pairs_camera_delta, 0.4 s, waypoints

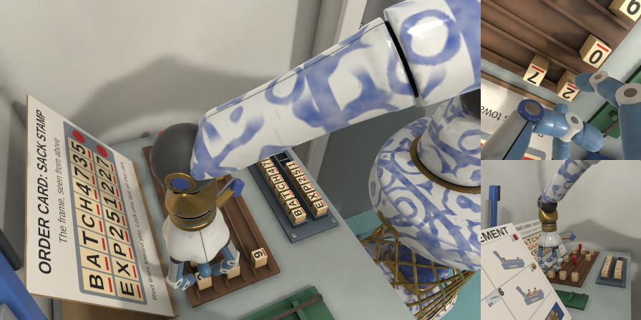R -64 169 543, -2 68 73, 39 68 -62, 36, tips 0 29 102, 21 12 147, -21 12 147. Base. Camera 568, 1 -68 -73

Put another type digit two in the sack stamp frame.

position x=+0 y=+9 z=+10 rotation rx=+0.0 ry=+0.0 rz=+0.1 grip=-1 thumb thumb_x=+0 thumb_y=-1 thumb_z=+0 index index_x=+0 index_y=+0 index_z=+0 middle middle_x=+0 middle_y=+0 middle_z=+0 | base forward=+0 left=+0 turn_left=+0.0
